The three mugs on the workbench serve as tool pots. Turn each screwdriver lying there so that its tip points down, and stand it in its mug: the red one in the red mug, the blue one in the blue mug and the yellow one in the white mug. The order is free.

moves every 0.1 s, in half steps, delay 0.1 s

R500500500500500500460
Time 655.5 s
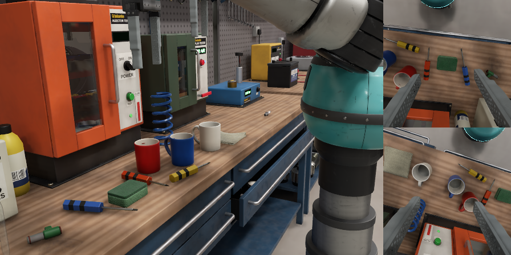C516 R506509503500600500467500406080e571466514 L477523433500600499467499406080e490474369

R494508495500500500460 L500500494
R484520488500502500460 L501500483
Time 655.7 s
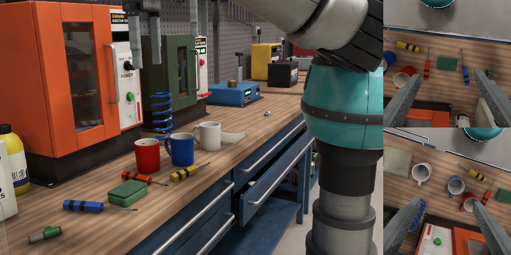C516 R506510503500600499467499406069e571466514 L477523433500600499467499406080e490474368

R470538478500504500500 L503500461
R455558468500506500500 L505500440
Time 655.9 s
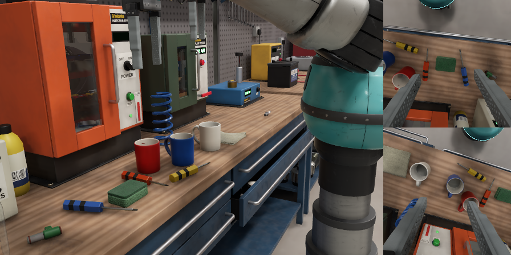C516 R503513501500600499466499406051e568466514 L477523429500600499467499406080e490474364

R444572458502508499500 L506500429
R441578455502508499500e439522491 L506500429
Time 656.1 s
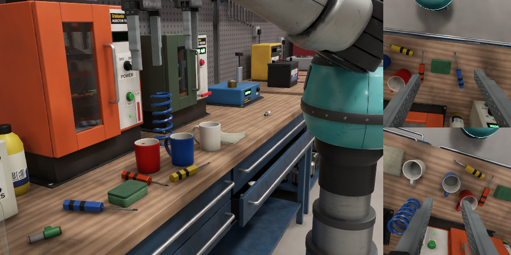C516 R497521497501600500463500407038e562468513 L478523422500600500467500406080e491475357

R441580455501508502500e438526489 L504500443
R441582457499508502500e439524483 L504500463
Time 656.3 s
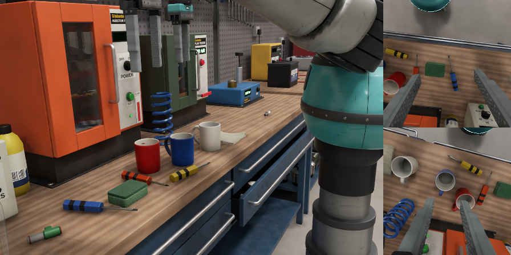C516 R491530491501600500460500408038e555470511 L479523415500600500467500406080e492476351

R442580459499508502500e436520475 L503500480
R442582459500508500500
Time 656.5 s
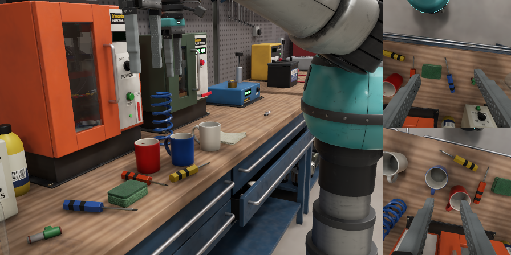C516 R486536488500600500458500409038e552472510 L479523413500600500467500406080e493476349

R442582459500508500500
R442582459501508502500
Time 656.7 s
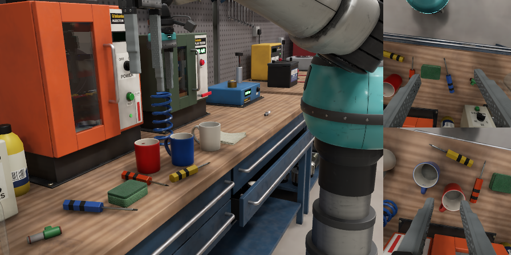C516 R480545483501600500455501410038e545474507 L479523413500600500467500406080e493477348

R444582458501508502500
R446584458501508502500
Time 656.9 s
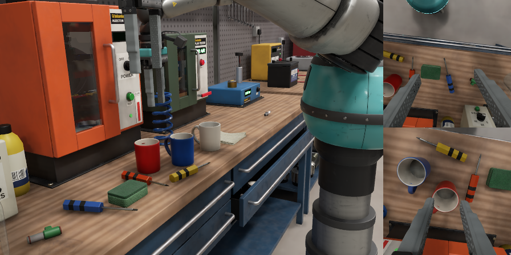C516 R474554479501600500453501412038e537478503 L479523413500600499467500406080e493477348

R447586462499508502500
R449588463499506502500
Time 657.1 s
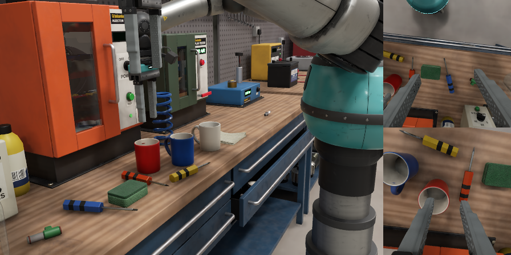C516 R467566473500600500449500414038e528487496 L479523413501600499467500406080e493477349

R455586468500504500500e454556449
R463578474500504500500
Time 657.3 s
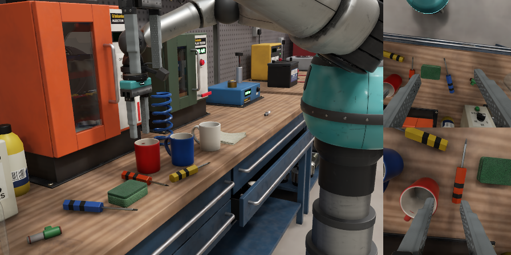C516 R463573470500600499448500414038e525491494 L479523413500600499467499406080e493477349

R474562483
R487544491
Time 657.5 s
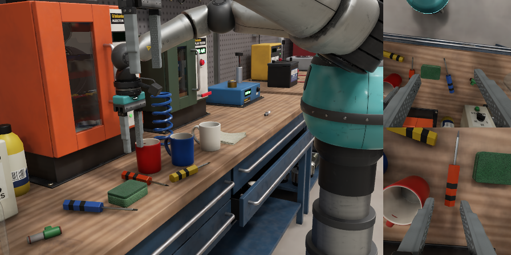C516 R459582467501600499447500415038e519499487 L479523413501600499467500406080e493476349

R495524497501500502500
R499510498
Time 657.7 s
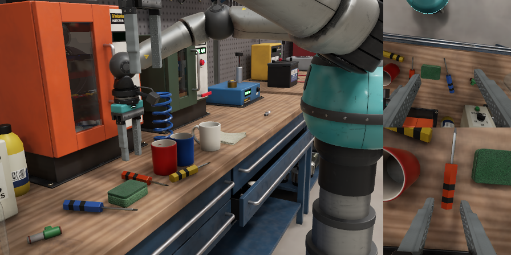C516 R458585467500600499447500415038e519501486 L479523413501600499467500406080e493476349

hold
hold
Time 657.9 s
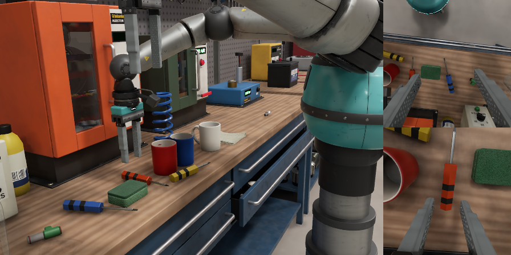C516 R458586467500600500447500415038e519501486 L479523413501600499467500406080e493477349

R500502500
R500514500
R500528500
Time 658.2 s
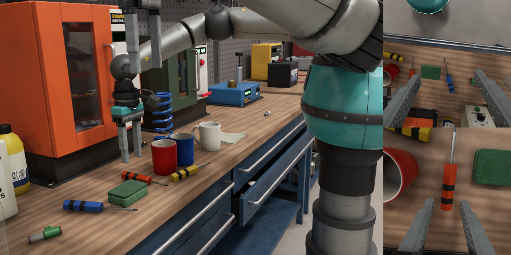C516 R458586467500600500447500415038e518502485 L479523413501600499467500406080e493477349

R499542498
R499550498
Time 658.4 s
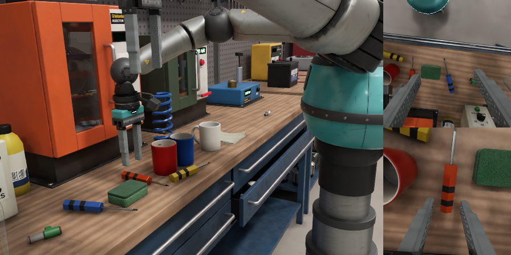C516 R458590467500600499447500415038e518505485 L479523413501600499467500406080e493477349

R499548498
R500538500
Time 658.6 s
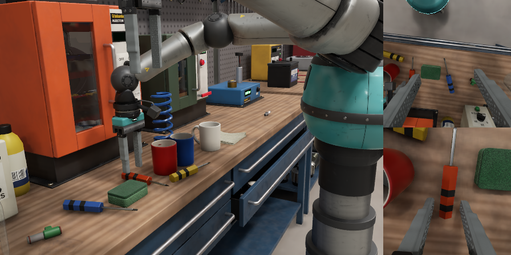C516 R458594466500600499447500415038e518507484 L479523413501600499467500406080e493477349

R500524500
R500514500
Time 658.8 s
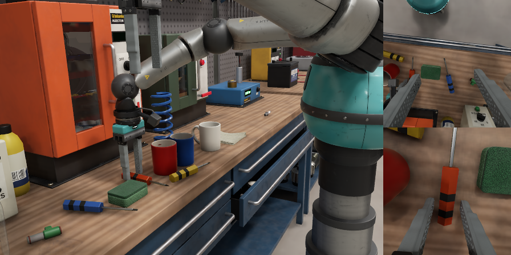C516 R458599466500600499447500415038e517511483 L479523413501600499467500406080e493477349

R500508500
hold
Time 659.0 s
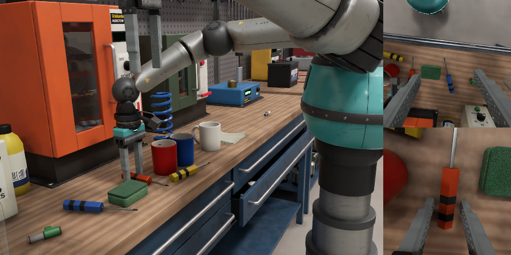C516 R458600466500600499447500415038e517511483 L479523413501600499467500406080e493477349

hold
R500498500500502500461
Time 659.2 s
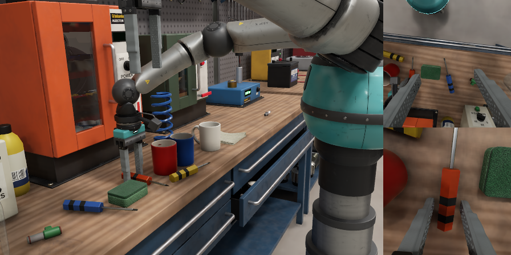C516 R458601466500600499447500415038e517511483 L479523413501600499467500406080e493477349

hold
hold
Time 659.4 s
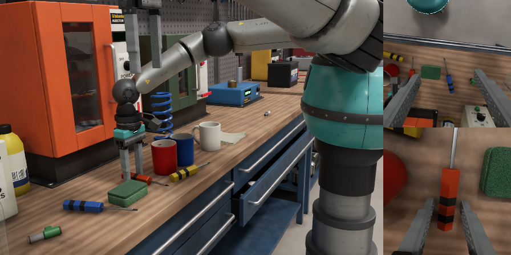C516 R458600466500600500446500416032e517511483 L479523413501600499467500406080e493477349

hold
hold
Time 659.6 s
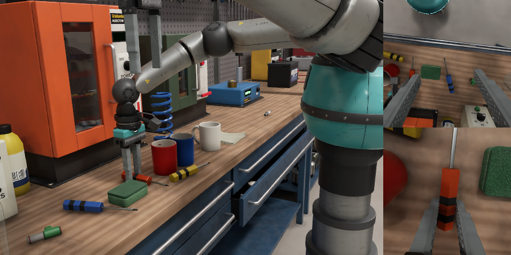C516 R458600466500600500446500416022e517511483 L479523413501600499467500406080e493477349

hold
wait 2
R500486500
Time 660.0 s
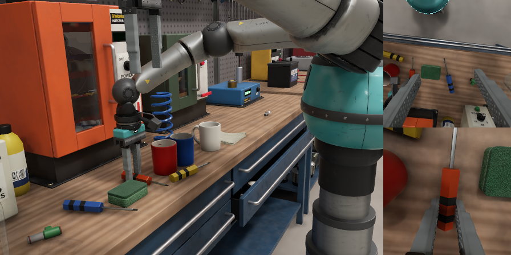C516 R458600466500600499446500416022e517511483 L479523413501600499467500406080e493477349

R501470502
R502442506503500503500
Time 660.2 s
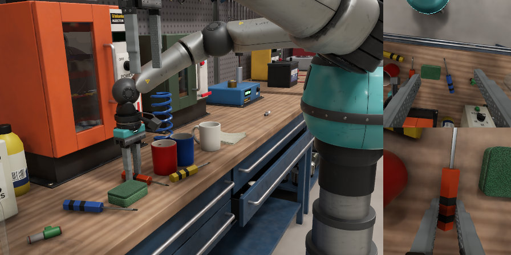C516 R458598466500600500446500416022e518509484 L479523413501600499467500406080e493477349

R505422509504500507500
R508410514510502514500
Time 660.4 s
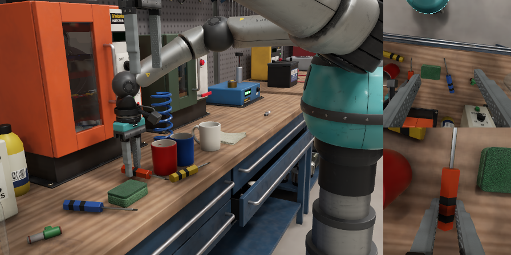C516 R459592467498600501446500416022e519502487 L479523413501600499467500406080e493477349

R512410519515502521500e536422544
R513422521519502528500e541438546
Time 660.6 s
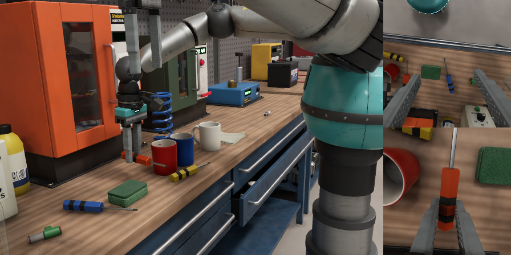C516 R459584468494600504446500416022e521498489 L479523413501600499467500406080e493477349

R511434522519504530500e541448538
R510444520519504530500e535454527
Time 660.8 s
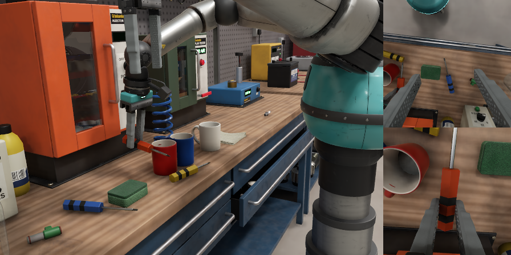C516 R461574471481597513445500417022e527488496 L479523413501600499467500406080e493477349

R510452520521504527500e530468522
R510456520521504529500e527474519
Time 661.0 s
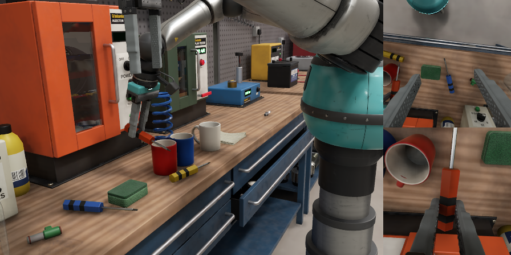C516 R462569473473595518444500417022e529485497 L479523413501600499467500406080e493477349

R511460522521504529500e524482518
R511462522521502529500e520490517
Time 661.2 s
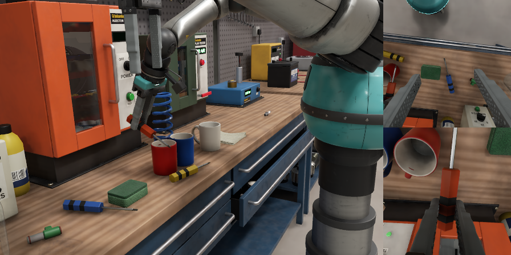C516 R463565475463589526442500418022e532483500 L479523413501600499467500406080e493477349

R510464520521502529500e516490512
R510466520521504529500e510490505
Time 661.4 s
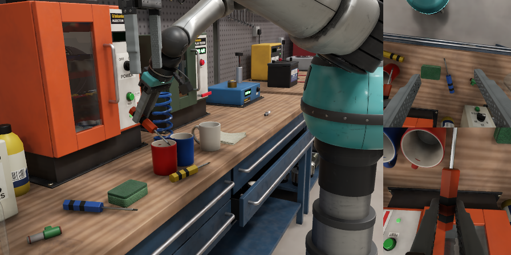C516 R464560478452581534442500419022e535481502 L479523413501600499467500406080e493476349

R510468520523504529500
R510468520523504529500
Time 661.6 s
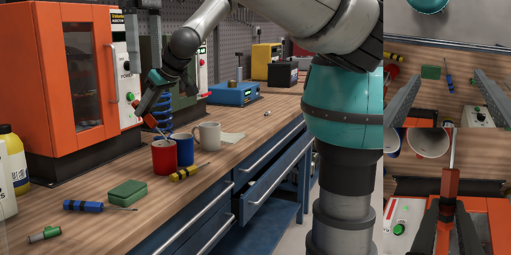C516 R466556481444572541441500420022e536480502 L479523413501600499467500406080e493476349

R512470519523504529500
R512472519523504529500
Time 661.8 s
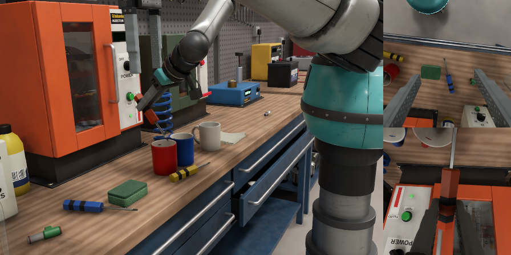C516 R467553483438562548439500420022e536480502 L479523413501600499467500406080e493476349

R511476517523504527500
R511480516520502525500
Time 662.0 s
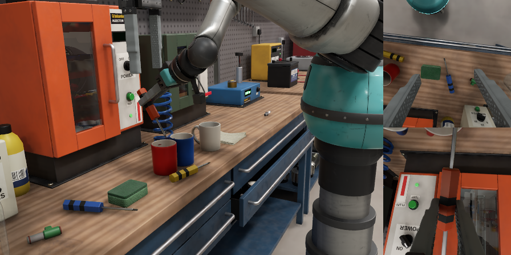C516 R468551485433553552439500421022e535480502 L479523413501600499467500406080e493476349

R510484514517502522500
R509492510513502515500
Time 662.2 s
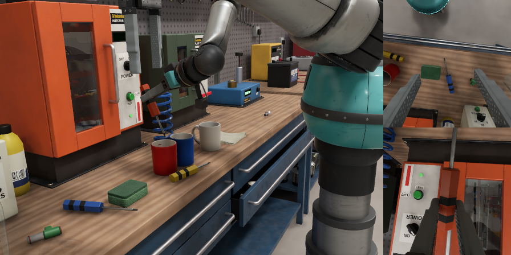C516 R469548487428540557438500422022e533481501 L479523413501600499467500406080e493476349

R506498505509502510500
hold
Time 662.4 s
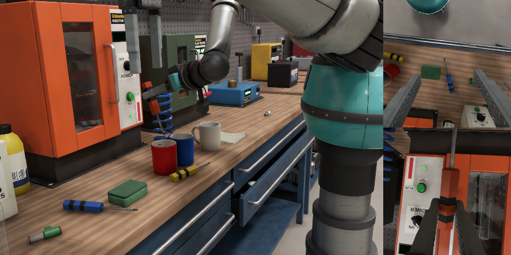C516 R470547487427535559437500422022e533482500 L479523413501600499467500406080e493476349

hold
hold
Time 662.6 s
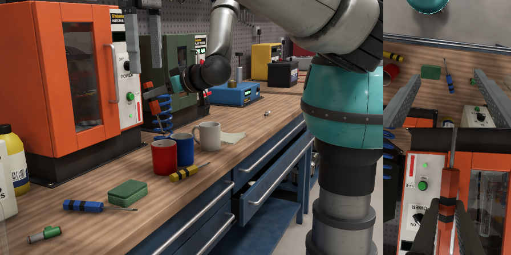C516 R470547488427533560437500422022e532483499 L479523413501600499467500406080e493476349

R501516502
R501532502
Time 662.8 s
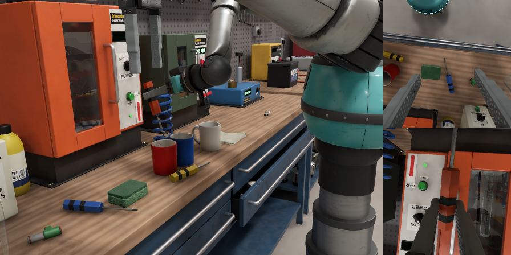C516 R470547488427533560437500422022e531484499 L479523413501600499467500406080e493476349

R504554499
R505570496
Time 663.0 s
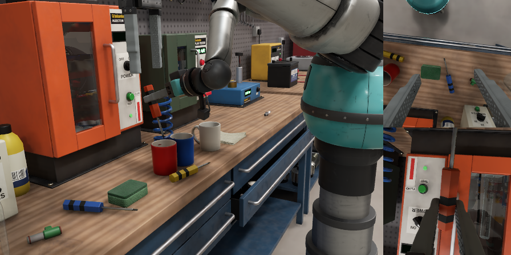C516 R470551488427533560437500422022e531485499 L479523413501600499467500406080e493476349

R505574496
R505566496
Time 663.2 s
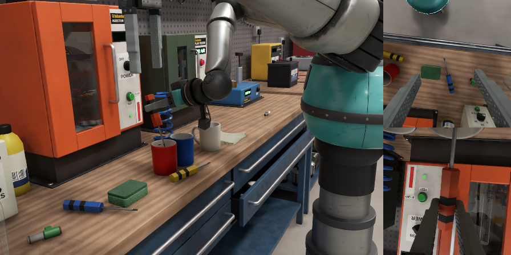C516 R471558488427533560437500422022e528491498 L479523413501600499467500406080e493476349

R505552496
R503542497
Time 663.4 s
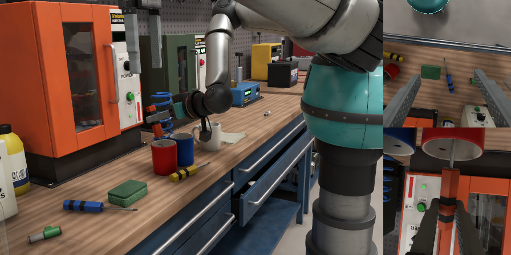C516 R471567487427533560437500422022e525498496 L479523413501600499467500406080e493476349

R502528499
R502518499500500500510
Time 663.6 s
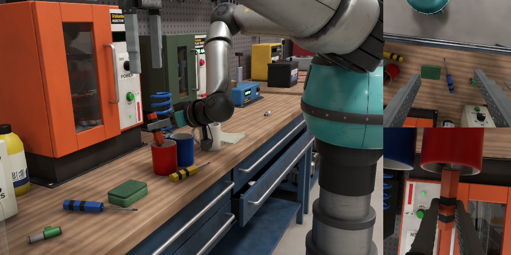C516 R472571487427533560437500422022e524501495 L479523413501600499467500406080e493476349

hold
hold
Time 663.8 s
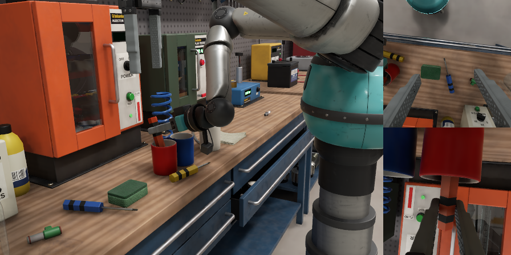C516 R472572487427533560437500422029e524502495 L479523413501600499467500406080e493476349

R500500500
hold
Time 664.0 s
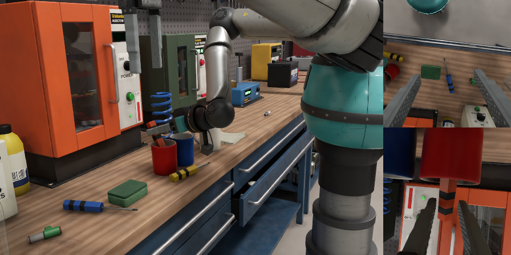C516 R472572487427533560437500422032e524502495 L479523413501600499467500406080e493476349

hold
R511490488500500500524 L501500483
R524480476500502500500 L503500461
